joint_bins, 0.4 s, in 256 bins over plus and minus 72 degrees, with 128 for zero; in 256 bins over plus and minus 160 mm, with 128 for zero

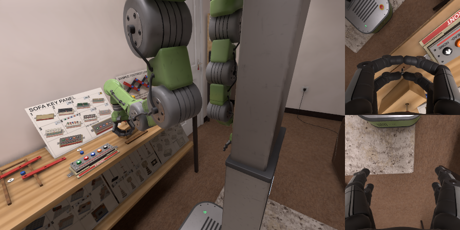R joints 94 -12 -1 78 158 76 65, 65 -422 610, 0 0 -100, 100 -1 0, 126, tips 18 -74 147, 18 74 147, -18 74 147, -18 -74 147. L joints -13 -12 64 52 131 132 13, 488 104 902, -2 1 -100, 67 75 -1, 0, tips 18 8 130, 18 -5 130, -18 -10 132, -18 9 132. Torso joints 763. Base. Camera -181 475 1330, 60 -68 -43, -78 -62 -9

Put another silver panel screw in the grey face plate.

128 128 128 128 128 128 128 255 128 128 128 128 128 128 128 128 128 128 128 128 145 137 129 113 135 115 64 0 128 128 128 128 128 128 128 128 128 128 128 128 128 128 128 128
